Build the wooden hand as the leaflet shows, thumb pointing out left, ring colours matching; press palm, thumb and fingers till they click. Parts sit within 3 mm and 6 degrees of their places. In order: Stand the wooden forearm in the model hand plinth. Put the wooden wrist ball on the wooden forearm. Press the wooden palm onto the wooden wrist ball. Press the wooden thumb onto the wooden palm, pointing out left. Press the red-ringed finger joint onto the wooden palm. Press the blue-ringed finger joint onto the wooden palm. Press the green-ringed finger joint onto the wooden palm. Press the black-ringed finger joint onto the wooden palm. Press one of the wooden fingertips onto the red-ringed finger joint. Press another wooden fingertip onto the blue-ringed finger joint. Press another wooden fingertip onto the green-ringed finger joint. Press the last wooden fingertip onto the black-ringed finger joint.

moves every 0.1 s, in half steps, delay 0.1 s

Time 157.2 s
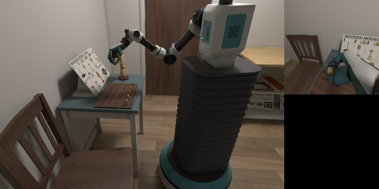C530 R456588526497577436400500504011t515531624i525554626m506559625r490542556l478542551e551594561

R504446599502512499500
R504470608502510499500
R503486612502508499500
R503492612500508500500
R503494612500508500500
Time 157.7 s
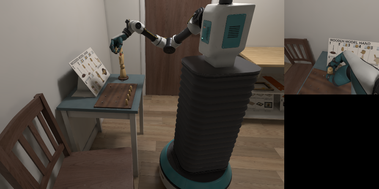C530 R456581552493578438401501512010t515531624i525554626m506559625r490542556l478542551e557579585

R503496612501508502500
R503496612503506501500
R501496613503508501500
R501496613502508499500
R501496613502508499500
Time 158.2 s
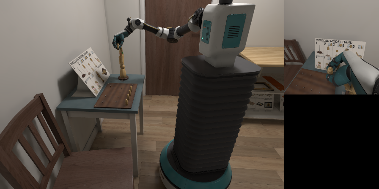C530 R456581580489578439402500519010t515531624i525554626m506559625r490542556l478542551e564565599

R503494612502508499500
R503496612503508501500
R504496614503508501500
R503496612502508499500
R502496594502506499500
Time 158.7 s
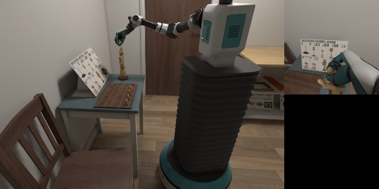C530 R455581607485579441403500525010t515531624i525554626m506559625r490542556l478542551e561558601

R501498571502504499500
R502498541
hold
Rt504517494r500501500
hold
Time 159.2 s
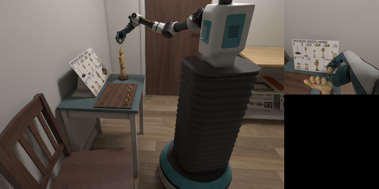C530 R455581617484579441403500526010t515531624i525554626m506559625r490543556l478542551e555556598

hold
R508514493506502500500
R514534490510500499500
R519552486512500498500
R517554486510500499500
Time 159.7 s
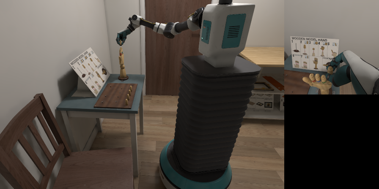C530 R457587616484582445404499526010t516532624i525555626m506559625r490543556l478542551e559558600

R513548488
R506538494
R503528497
R501520497
R503514495
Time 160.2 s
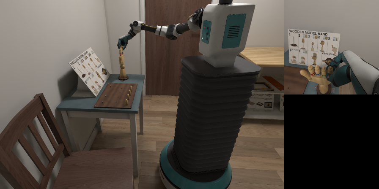C530 R458597616484584448404499527010t516532624i525555626m506559625r490543556l478542551e562562600

R503508495
Rt502516496i497489496
R503500495
hold
hold
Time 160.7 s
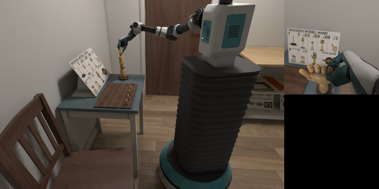C530 R458598615484584448404499527010t516531625i525554626m506559625r490543556l478542551e562562599

hold
R503504497498500501500t503525491i496485494m499490495
R503510497496500501500t503531487i495482492m499487493
R503516495
R502518493i493483492
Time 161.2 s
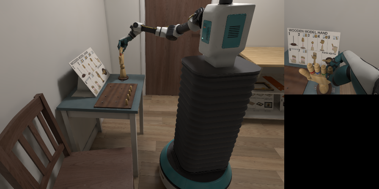C530 R458599616484583447404498527007t518533624i528551625m506558624r490543556l478542551e562562599

R501520489t501530487
R501522489
R501522489
hold
R501506491t498528487
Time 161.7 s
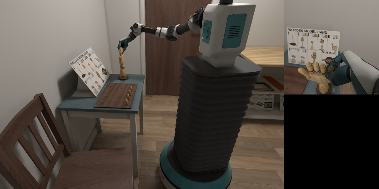C530 R458601616483583447404498527006t520534624i526551625m506558623r490543556l478542551e562563599

R502496493
R501492496
R501488497
hold
hold
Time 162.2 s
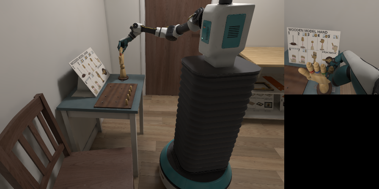C530 R458600616484583446404499527006t518533624i526551625m506558624r490543556l478542551e562563599

R503490497t498529487
hold
hold
Rt499515495i496493497m500493497
Rt501500500i500501500m500499500
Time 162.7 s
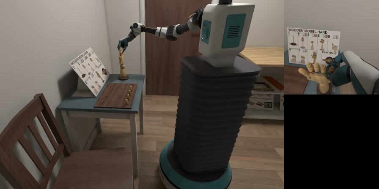C530 R458600616484583446404499527006t518533624i526551625m506559624r490543556l478542551e562563599

Rt500498500i501502500m500502500
Rt501496500i501504500m500504500
Rt499491500i502516501m500511500r500499502l500499501
Rt498480500i499524500m500521501r500500504l501497503
Rt498487500i500520500m500514501r500499504l500498505
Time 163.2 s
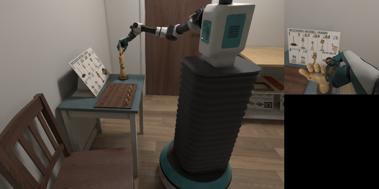C530 R458599616484583446404499527030t517523624i527566626m506571625r490542558l478540552e562562599

Ri498512499r500497504
Rt499500500i498504500r500497504l500500503
Rr500499504
Rr500501503l501500502
Rr500500502
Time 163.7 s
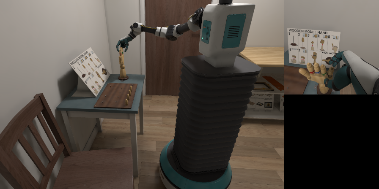C530 R458600616484583446404499527047t515516624i524577625m506578625r490541564l479539557e562562599

Rr500500502l500500502
Rl500500502
R503482497
R503456497
R503428491
R504412474
R504424446498498501500
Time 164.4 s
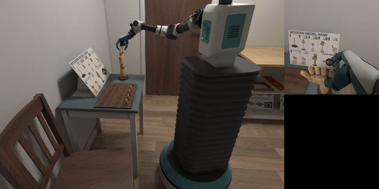C530 R458591615484583446404499527047t515516624i524577625m506578625r490540566l478539560e564558602

R504452411496496501500
R505484388496496499500
R504496377496496499500
R503498375496496501500
R503498374494496502500
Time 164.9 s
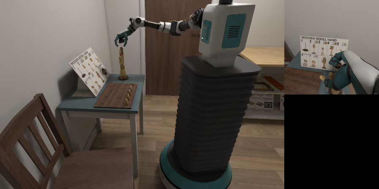C530 R459584593485582444403499524047t515516624i524577625m506578625r490540566l478539560e570557605

R506504377494496502500
R511514379494494500500
R516532388494494500500
R524554401494494502500
R530576420496496501500
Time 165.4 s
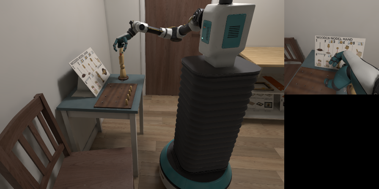C530 R461588565487579440402500521047t515516624i524577625m506578625r490540566l478539560e571571598

R538594440496496501500
R542602460496496499500
R544608474496494501500
R544608480496496501500
R543610483496496501500
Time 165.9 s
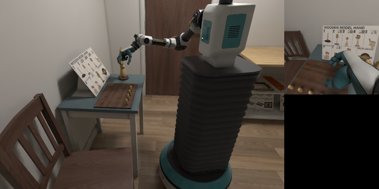C530 R470611553489577437401500517047t515516624i524577625m506578625r490540566l478539560e581584591

R543610483496496499500
R543610483496496499500
R539600484
R531580486498498501500
R520552490
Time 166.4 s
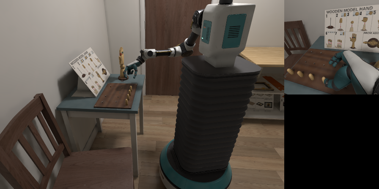C530 R480637550490575434401500514047t515516624i524577625m506578625r490540566l478539560e589594583

R511524495
hold
hold
hold
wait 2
R497496499
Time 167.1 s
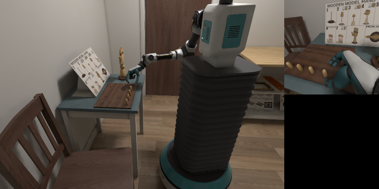C530 R482642549491575434401500514047t515516624i524577625m506578625r490540566l478539560e590595581

R496496499
hold
hold
hold
R498510488t500505500i500495500m500495500
R496524480
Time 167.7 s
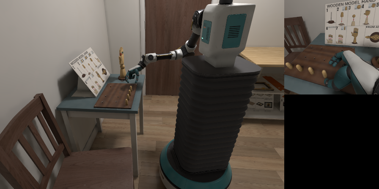C530 R481642549491575434401500514047t515516624i524577625m506578625r490540566l478539560e590596580

R491536471i500495500m500495500
R491540471500498500500t500504500i500495500m500495500
R491536471t500504500i500495500m500495500
R492530475i500495500m500495500
R495516485t500504500i500495500m500495500
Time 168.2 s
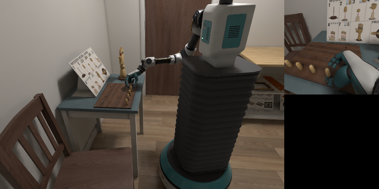C530 R479651543491574434401500513031t515523624i524569625m506569625r490540566l478539560e587602570

Rt500504500i500495500m500495500
R501498497t500504500i500495500m500495500
Rt500504500i500495500m500495500
Rt500504500i500495500m500495500
Rt500504500i500494500m500495500
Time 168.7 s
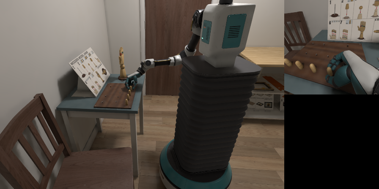C530 R479653542491574434401500513018t516528624i524561626m506562625r490540566l478539560e587603569

Rt499504500i500494500m500495500
Rt499505500i500494500m500495500
Rt500502499i499498499m500499499
Rt501507498i498497498m500497498r500500499l500500499
Rt501513496i498495497m500495497r500500497l501500497
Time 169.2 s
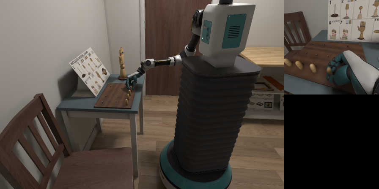C530 R479652542491574434401500513012t515530625i524556626m506558626r490540566l478539560e587603569

Rt502515495i499493497m500494497
Ri499493498r500500497
Rm500493497r500500497l501500497
Rt501513496
R499482498i498492497r500500497
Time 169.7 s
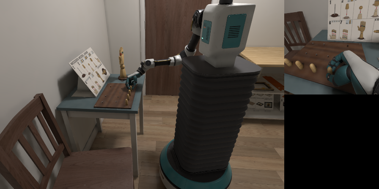C530 R479653542491574434401500513009t516533624i524556626m507558625r490540562l479539556e587603569

R499456498r500500497l500500498
R497424499
R494402502500502500500
R484388503i498493498m499493497r499501498l500501498
R474384504502502499500
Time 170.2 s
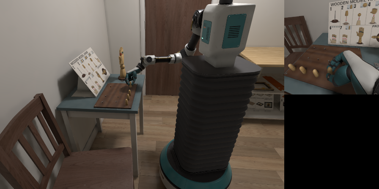C530 R478638542491574434401500514009t515532624i524556625m507558625r491540559l479539553e587598576

R464380505502502499500
R462378506502504499500
R462378506502504499500r500501499l500501499
R462378506t501509498i499495498m500495498
R461378508502502499500r500502499
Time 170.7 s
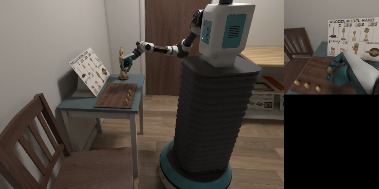C530 R469611544489576435401500516010t515532624i523556626m506558625r490541557l478541551e576590584

R462380512502504499500l500501500
R463384524504504499500
R462392541504504499500
R465408563504504501500
R469430583503506501500
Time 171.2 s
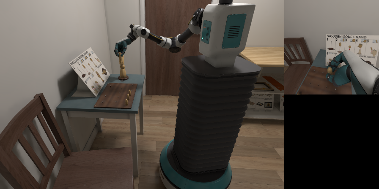C530 R460584550488577437402501519010t515532624i523556626m506558625r490543556l478542551e563579589

R476454599503506501500
R481474607502506499500
R484486610504504499500
R486494611504504499500
R486494611504504501500t502511497m499494498
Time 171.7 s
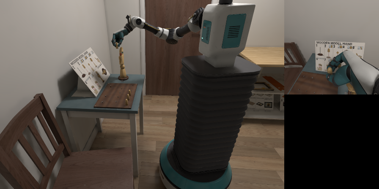C530 R454577575486578439403501523010t515532624i523556626m506558625r490543556l478542551e561566597

R488496609503504501500t502513496i499494497m499494497
R490496602503504501500t502514496i499493498m499493497
R491498585502504499500
R494496556i499493498m500494497
R499496525502502499500
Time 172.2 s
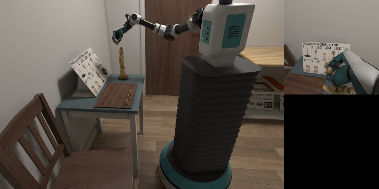C530 R451577599484579441403500526009t516533624i524556626m505557625r490543556l478542551e556561597

hold
hold
R503496497t500508497i498495498m500496498
hold
hold
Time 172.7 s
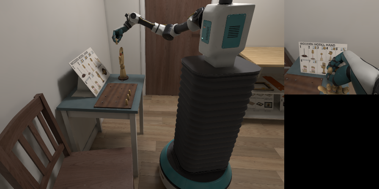C530 R450577601484580442404500526009t516532624i524556626m506557625r490543556l478542551e556561597

hold
hold
hold
R515500493506500500500
R526506490515500500500
R536512487519500500500
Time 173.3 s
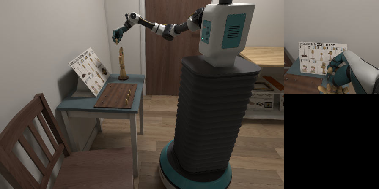C530 R451577601484581444404500526009t515532624i524556625m506557625r490543556l478542551e559560599

R535518485519500500500
R525524486513500500500
R512528492
R503526497
R501518497
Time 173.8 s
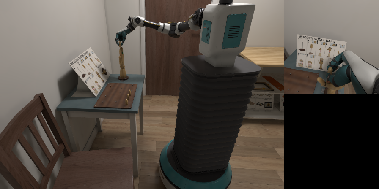C530 R457583599484587453404496526009t515532624i524556625m506557625r490543556l478542551e567559603

R501514496
R503510495
Rt500510498
Rt500512497i499494497
Rt500513496i499493497m500495498
